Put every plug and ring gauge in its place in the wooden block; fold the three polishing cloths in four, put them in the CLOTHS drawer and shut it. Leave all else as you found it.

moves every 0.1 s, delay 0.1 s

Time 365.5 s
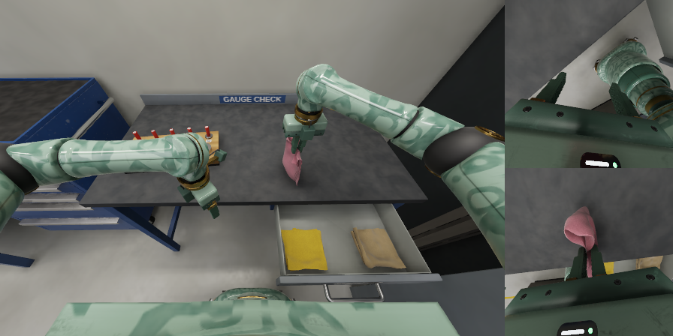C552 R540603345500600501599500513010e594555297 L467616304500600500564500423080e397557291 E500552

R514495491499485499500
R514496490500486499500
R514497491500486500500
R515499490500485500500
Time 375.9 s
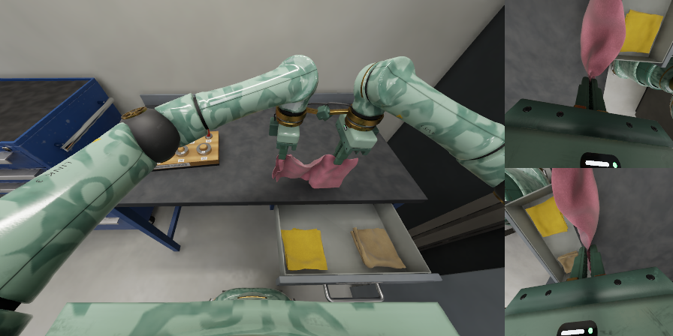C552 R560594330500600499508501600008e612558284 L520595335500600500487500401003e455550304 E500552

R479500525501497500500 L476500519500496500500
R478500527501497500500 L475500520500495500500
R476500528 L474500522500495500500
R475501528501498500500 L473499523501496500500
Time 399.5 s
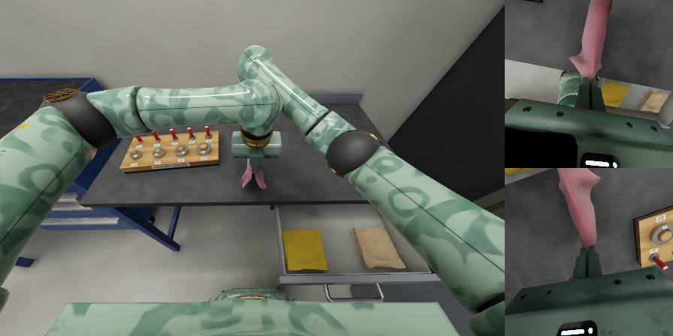C552 R502598355500600500400500501002e549561302 L501597323501600509600499499002e432544306 E500552

R485498499 L485499499
R493499500 L493500499499500501500
hold
hold
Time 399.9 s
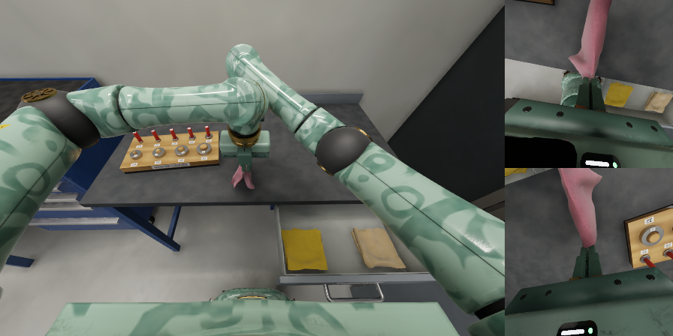C552 R496598355500600500400500501002e543558302 L496597323500600508600500499002e425543305 E500552

hold
hold
hold
hold
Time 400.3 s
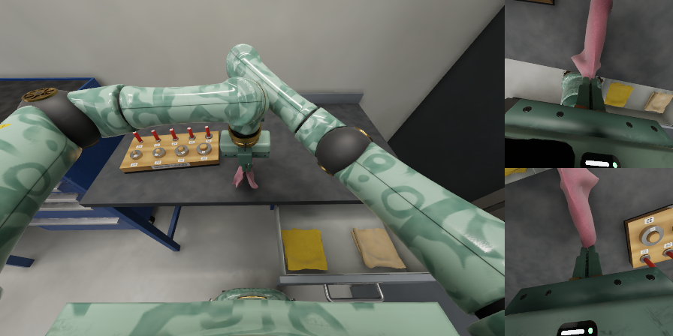C552 R496598355500600500400500501002e543559302 L496597323500600509600500499002e426543305 E500552

hold
hold
hold
hold
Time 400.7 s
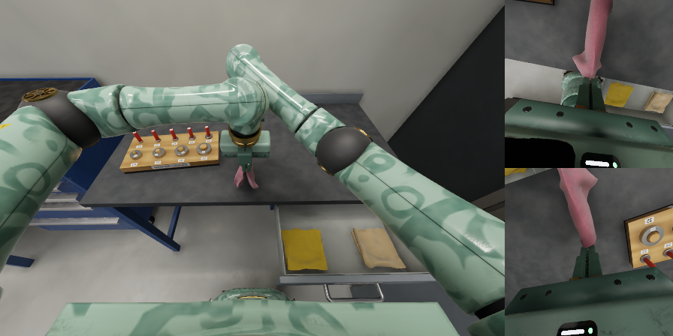C552 R496598355500600500400500501002e543559302 L496597323500600509600500499002e426543305 E500552

hold
hold
hold
hold
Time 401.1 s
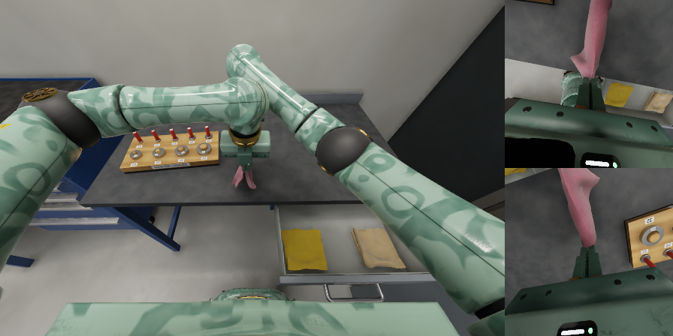C552 R496598355500600500400500501002e543559302 L496597323500600509600500499002e426543305 E500552

hold
hold
hold
hold
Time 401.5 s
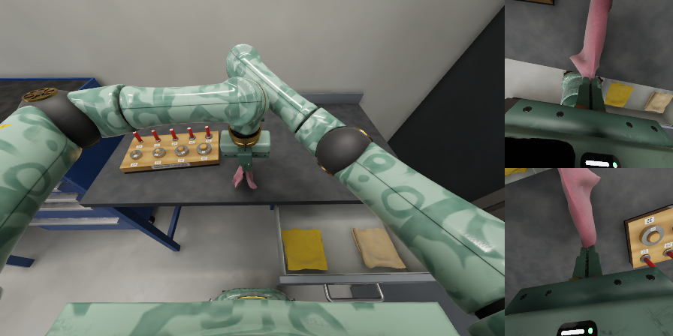C552 R496598355500600500400500501002e543559302 L496597323500600509600500499002e426543305 E500552

hold
hold
hold
hold
